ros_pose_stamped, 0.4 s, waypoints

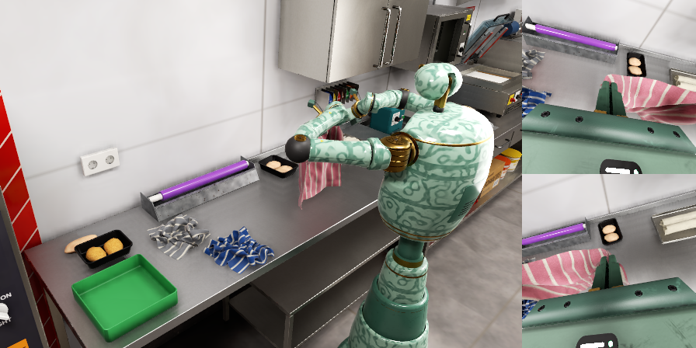R 465 -22 388, 76 0 -65, 0 -100 -1, 3. L 467 196 392, 76 -1 -65, -1 -100 0, 2. Base. Camera -636 1445 1105, 64 -59 -48, -67 -74 3
right_pose: {position: {x: 0.4646, y: -0.0223, z: 0.3884}, orientation: {x: -0.908, y: 0.002, z: -0.419, w: 0.002}}
right_gripper: {position: 0.0025}
left_pose: {position: {x: 0.4674, y: 0.1963, z: 0.3919}, orientation: {x: 0.908, y: -0.004, z: 0.419, w: 0.003}}
left_gripper: {position: 0.0020}
base: {forward: 0.0000, left: 0.0000, turn_left: 0.000}

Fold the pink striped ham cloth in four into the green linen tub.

right_pose: {position: {x: 0.4798, y: -0.0367, z: 0.3864}, orientation: {x: -0.905, y: 0.001, z: -0.426, w: 0.001}}
right_gripper: {position: 0.0015}
left_pose: {position: {x: 0.4825, y: 0.1864, z: 0.3897}, orientation: {x: 0.905, y: -0.003, z: 0.425, w: 0.004}}
left_gripper: {position: 0.0000}
